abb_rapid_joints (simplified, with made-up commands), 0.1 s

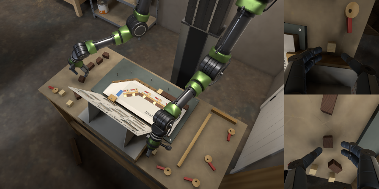R joints 31 13 73 -26 -55 -137, 506 -519 81, -1 0 -100, -43 90 1, 48, tips 0 -33 145, 12 32 146, -12 32 146. L joints -8 18 67 -11 -46 -163, 634 154 83, -1 0 -100, 100 7 -1, 49, tips 0 33 145, 12 -33 147, -12 -33 147. Torso joints 823. Base. Camera 907 288 1094, -42 -32 -85, -59 81 -1
T_ROB_R: MoveAbsJ [30.6,12.8,73.2,-26.3,-54.6,-136.6], v10, fine, tool0;
T_ROB_R: g_MoveTo 47.5;
T_ROB_R: Set_thumb [0.0,-32.8,145.2];
T_ROB_R: Set_index [11.5,31.9,146.1];
T_ROB_R: Set_middle [-11.5,31.8,146.4];
T_ROB_L: MoveAbsJ [-8.4,17.6,66.6,-11.2,-45.6,-162.7], v10, fine, tool0;
T_ROB_L: g_MoveTo 48.7;
T_ROB_L: Set_thumb [0.0,33.2,145.1];
T_ROB_L: Set_index [11.5,-32.6,146.9];
T_ROB_L: Set_middle [-11.5,-32.5,146.9];
Set_torso [823.4];
Set_base [0.0,0.0,0.0];

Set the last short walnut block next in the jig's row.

T_ROB_R: MoveAbsJ [31.2,15.1,70.1,-28.5,-54.9,-132.8], v150, fine, tool0;
T_ROB_R: g_MoveTo 47.7;
T_ROB_R: Set_thumb [0.0,-33.0,145.3];
T_ROB_R: Set_index [11.5,32.0,146.1];
T_ROB_R: Set_middle [-11.5,32.0,146.4];
T_ROB_L: MoveAbsJ [-8.4,17.6,66.7,-11.2,-45.7,-162.7], v10, fine, tool0;
T_ROB_L: g_MoveTo 48.8;
T_ROB_L: Set_thumb [0.0,34.0,145.1];
T_ROB_L: Set_index [11.5,-32.5,146.9];
T_ROB_L: Set_middle [-11.5,-32.4,146.9];
Set_base [0.0,0.1,0.0];
